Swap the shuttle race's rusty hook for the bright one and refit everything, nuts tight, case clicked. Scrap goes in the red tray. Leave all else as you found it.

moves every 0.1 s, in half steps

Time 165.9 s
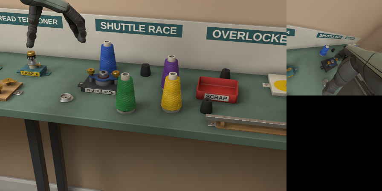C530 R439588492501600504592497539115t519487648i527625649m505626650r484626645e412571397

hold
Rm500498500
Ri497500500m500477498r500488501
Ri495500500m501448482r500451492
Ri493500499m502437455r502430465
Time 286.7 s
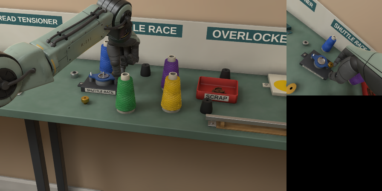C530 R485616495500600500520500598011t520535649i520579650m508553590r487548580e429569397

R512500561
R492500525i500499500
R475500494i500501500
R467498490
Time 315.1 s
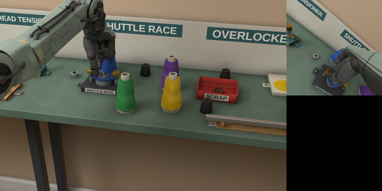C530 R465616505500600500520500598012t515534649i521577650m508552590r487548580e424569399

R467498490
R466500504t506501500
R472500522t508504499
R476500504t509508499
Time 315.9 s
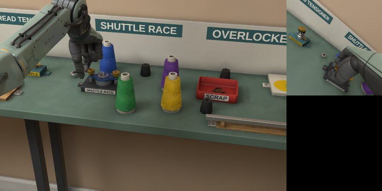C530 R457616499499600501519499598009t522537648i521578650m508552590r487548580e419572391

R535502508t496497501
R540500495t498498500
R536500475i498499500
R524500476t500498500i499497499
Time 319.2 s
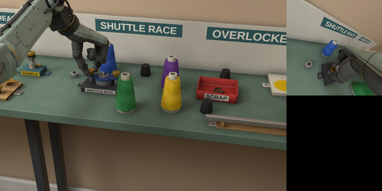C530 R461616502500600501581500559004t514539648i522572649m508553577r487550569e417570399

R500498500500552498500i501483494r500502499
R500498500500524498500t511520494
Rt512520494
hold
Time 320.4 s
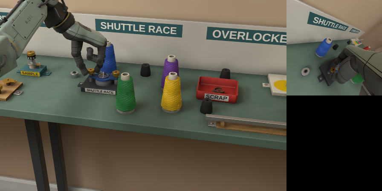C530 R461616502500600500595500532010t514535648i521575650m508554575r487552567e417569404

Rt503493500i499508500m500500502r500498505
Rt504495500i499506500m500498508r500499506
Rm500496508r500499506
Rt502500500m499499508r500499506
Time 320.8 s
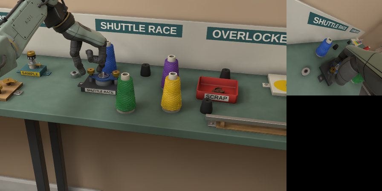C530 R461616502500600500595500532017t518530648i520582650m509551583r487550574e417569404

Rr500498505
R500496500t501501500m500502504r500498504
R500486500m500500503
R500480500m500500503
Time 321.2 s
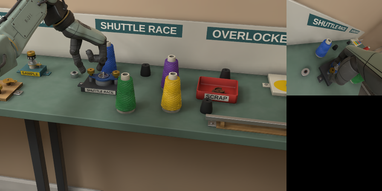C530 R461614502500600500595500532017t519531648i520582650m508552588r487548579e417569404

R500480500
R500486500
R500494500
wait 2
Rt501499501i500502501
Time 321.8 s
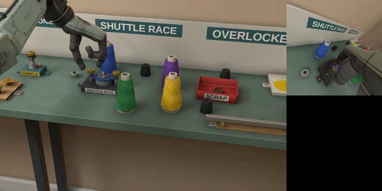C530 R461612502500600500595500532017t519531648i520582650m508552589r487548579e417569405

Rt500490502i499512502
Rt500474502i499527501
Rt500464499i500535498
Rt500468497i500529497
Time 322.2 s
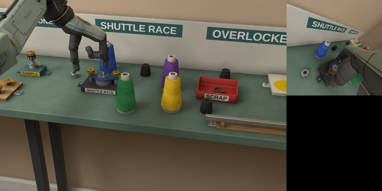C530 R461612502500600500595500532056t519506651i519610651m508552590r487548579e417569405

hold
hold
hold
hold
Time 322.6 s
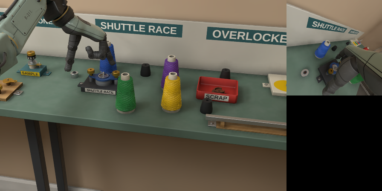C530 R461612502500600500595500532082t519488648i519624649m508552590r487548579e417569405

R500492500t500507501i500496501
R500484500t500510501i500493501
R498476502500496500500t500512501i500491501
R496472506500490500500t500510500i500493499
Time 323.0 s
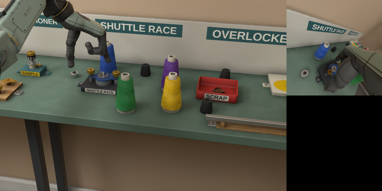C530 R461608502500600500594500534063t519499649i519611652m508552590r487548579e417569405

R495480508500486500500t500510500i500497498
R493488509502482500500t500510499
R491494511502476502500t500510495i500497499
R491498513502472502500t501511488i500493500
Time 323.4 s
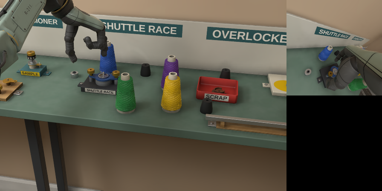C530 R459605505499600501587500549047t520513646i520607650m508552590r487548579e418569404

R491500515502472500500t502510483i500490495
R489502515504472500500t501506488i500490490
R487500515504470502500t501505492i501491485
R487500513504470502500t501507496i502492486
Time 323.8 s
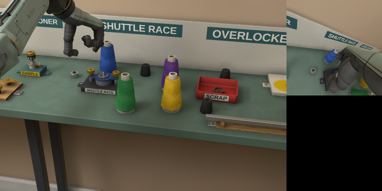C530 R456605508499600503574499568030t522523630i521592636m508552590r487548579e418569402

R489498515504472500500i502491491
R491500515504472500500i500499502
R489500515502470500500t501511497i501492503m500500497r500501498
R487500513502470500500t500496500i501499498m500501500r500500501
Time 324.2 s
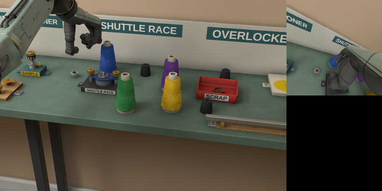C530 R454605512498600504556497583017t522532627i522585635m508552588r487549578e419570401

R489500515504472500500t500497501i500501496m500500501r500500501
R489500515504472500500t500496501i500503497
R489500515504472500500i500498499
R491500515504472500500t501509497i502487496m500500498r500500498
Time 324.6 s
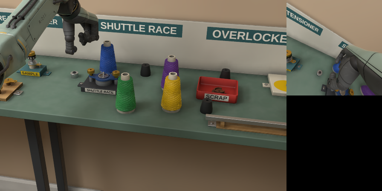C530 R452606515498600506539495592022t522528628i522586630m508552590r487548580e420569401

R491504513502476502500t500501500i500499500m500501500r499500500
R491510509502480502500i500502501m500500501r500500501
R494522506502484500500m500500501r500500501
R496534504502488500500
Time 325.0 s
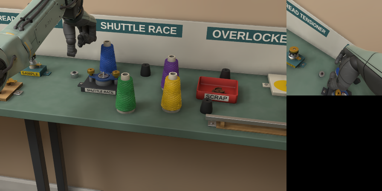C530 R450609517497600507523494597020t522529628i523584630m508553590r487548580e421569403

R496540504
R498542502502496500500
R500532500
R500520498500500500500
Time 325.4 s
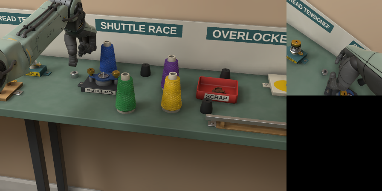C530 R449617518496600508520493598020t522529628i523584630m508553590r487548580e421569402

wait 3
R500500500
hold
hold
R492506501
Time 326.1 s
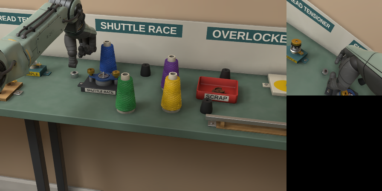C530 R449618517496600508520493598020t522529628i523584630m508553590r487548580e421569402

R486514501
R484526503
R486534503
R490534501
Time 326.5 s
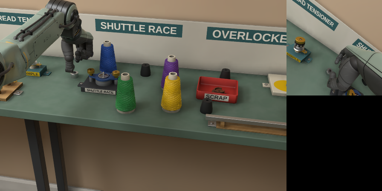C530 R446623518496600508520493598020t522529628i523584630m508553590r487548580e420569401

R496528500
R500524500
R500520500
R500512500
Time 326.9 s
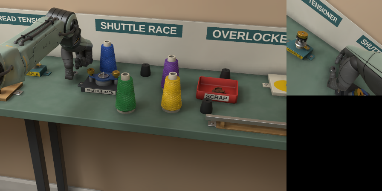C530 R446629518496600508520493598020t522529628i523584630m508553590r487548580e420569401

hold
hold
Rt500501500i500498500
Rt500505500i500495500
hold
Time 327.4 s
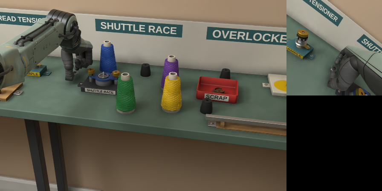C530 R446629518496600508520493598017t522530628i523582630m508553590r487548580e420569401

Ri501495500
Ri501495500
Rt500501500i501495500
Rt500502500i500495500
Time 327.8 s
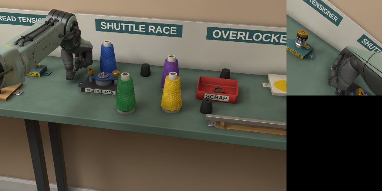C530 R446629518496600508520493598010t522534629i524575630m508553590r487548580e420569401

Rt500503500i500495500
Rt500499500i500499500
Rt500503499i501497498m500500498r500500499
Rt500507497i501494496m500499496r500500496
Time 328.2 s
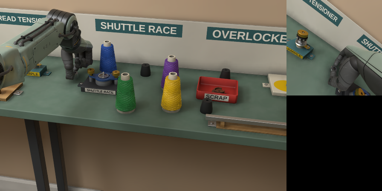C530 R446629518496600508520493598009t522534629i524573631m508553589r487548580e420569401

Rt501509497i502492496
Rm500500496r500500496
Rt501509496i502490495m500500496r500500497
Rm500500496r500500497
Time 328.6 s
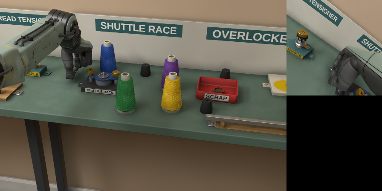C530 R446629518496600508520493598008t523536629i525574631m508552584r487548574e420569401

Rm500500496r500501497
hold
R500498500m500500496r500501497
R500490500
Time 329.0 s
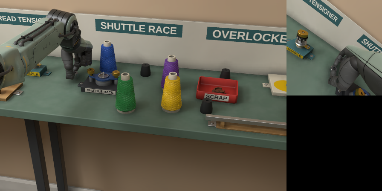C530 R446629518496600508520493598008t523536629i524574631m508552579r487550571e420569401

R500480500m500501497r500501497
R502466500
R504454498
R511444491m500501499r500501499
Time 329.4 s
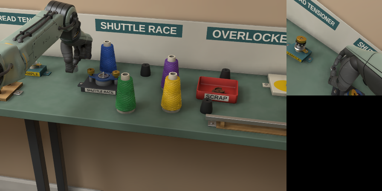C530 R446622518497600508520493598009t523536629i524574631m508553576r486550568e420570401

R525442482
R544452471
R561466460
R571484453
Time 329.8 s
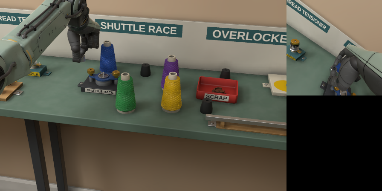C530 R453612513497600508520493598009t523536629i524574631m508554576r486551568e422570398

R573496451
R563504455
R552508466
R532512478
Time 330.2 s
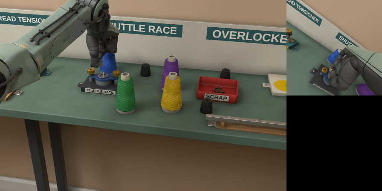C530 R469612502496600508520493598009t523536629i524574631m508554576r486551568e424570395

R517510489
R508506495
hold
hold
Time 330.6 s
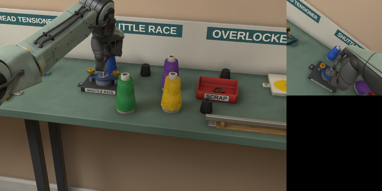C530 R472613500496600508520493598009t523536629i524574631m508554576r486551568e424570395

hold
hold
R500504500
R500506500
R498512500
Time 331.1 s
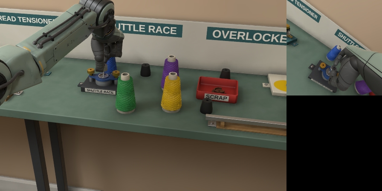C530 R472614500496600508520493598009t523536629i524574631m508554576r486551568e424570395

R498516500
R500518500
R500516500
R500516500
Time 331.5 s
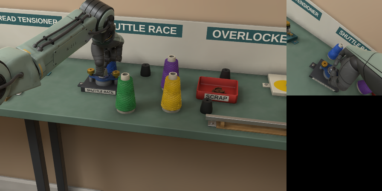C530 R471618500496600508520493598009t523536629i524574631m508554576r486551568e424571394

R500514500
R500508500
hold
hold
hold
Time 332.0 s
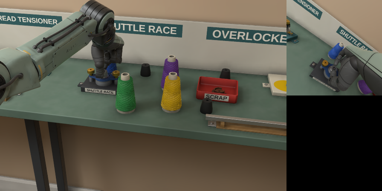C530 R471619500496600508520493598009t523536629i525574631m508554576r486551568e424571394

hold
R500498500
R500494500
R500494500
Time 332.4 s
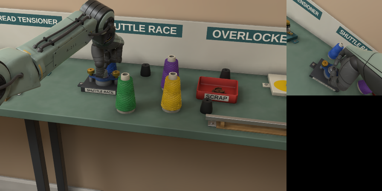C530 R471618500496600508520493598009t523536629i525574631m508554576r486551568e424571394

hold
hold
hold
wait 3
R502500500500500502500
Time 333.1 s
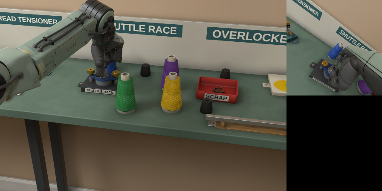C530 R471618500496600508520493598009t523536629i525574631m508554576r486551568e424571394

R502500500500500506500
R502500500501500510500
R502500500499500510500
R502504500
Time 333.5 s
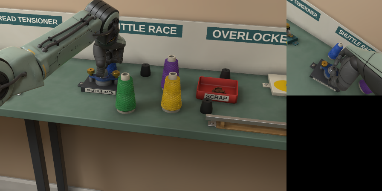C530 R472618500490599508521494598009t523536629i525574631m508554576r486551568e426570395

R500508500500500502500
R500508500
hold
hold
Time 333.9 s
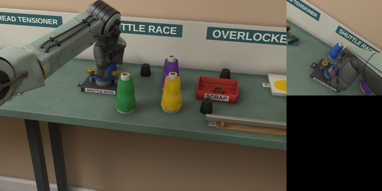C530 R471619500489599508521494598009t523536629i525574631m508554576r486551568e426570396

hold
hold
R502498500
R502494500
hold
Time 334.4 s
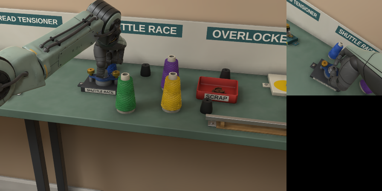C530 R472619500490599508521495598009t523535629i525574631m508554576r486551568e426570396

R500496500
hold
hold
hold
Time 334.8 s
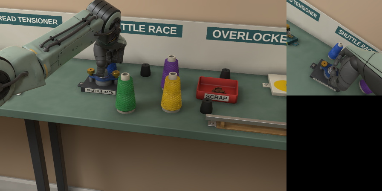C530 R472618500490599508521495598009t523535629i525574631m508554576r486551568e426570396

hold
hold
R500500500500500502500
R502500500498500504500
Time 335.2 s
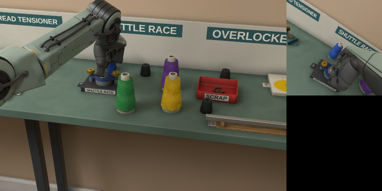C530 R472618500489599508521495598009t523536629i525574631m508554576r486551568e426570396

R502500502496500506500
R500500502494500506500
R500506500
R500510500
